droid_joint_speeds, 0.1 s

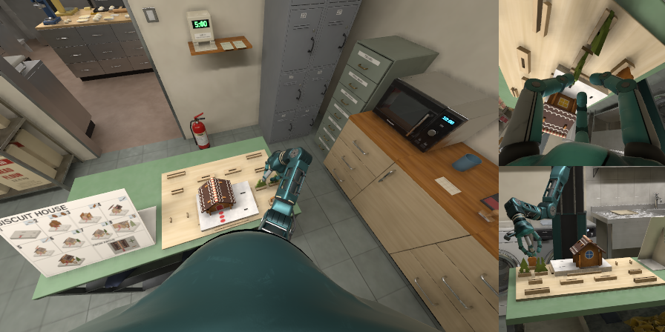R joints 26 29 80 40 -85 151, 543 -101 123, -6 35 -94, -96 -27 -3, 30, tips 0 -23 152, 20 12 152, -20 12 152. Torso joints 754. Base. Camera 104 -3 820, 59 -1 -81, -2 -100 0

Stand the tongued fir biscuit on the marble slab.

[0.00, 0.00, -0.01, 0.01, 0.02, -0.01, 0.80, 0.000, 0.000, 0.000, 0.000, 0.000, 0.000, 0.000, 0.000, 0.000, 0.000, 0.000, 0.000, 0.00]
